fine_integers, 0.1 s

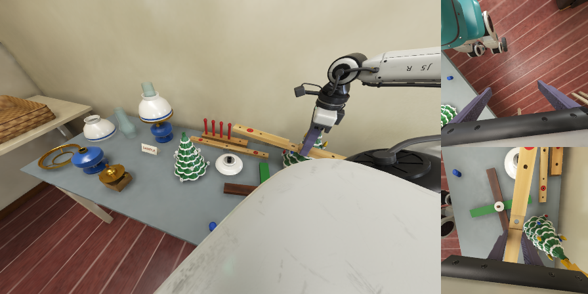R 176 -543 243, -1 -1 -100, 25 -97 0, 36. L 300 300 361, 0 0 -100, 0 100 0, 128. Base. Head -46 43. Camera 128 -60 605, 51 -52 -68, -72 -70 0
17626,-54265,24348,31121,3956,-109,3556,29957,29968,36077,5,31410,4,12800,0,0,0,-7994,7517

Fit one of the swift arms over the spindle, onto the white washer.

18994,-51957,20348,30789,6261,6,2555,29955,29981,36059,4,31413,5,12800,5,-5,-3,-7992,7517
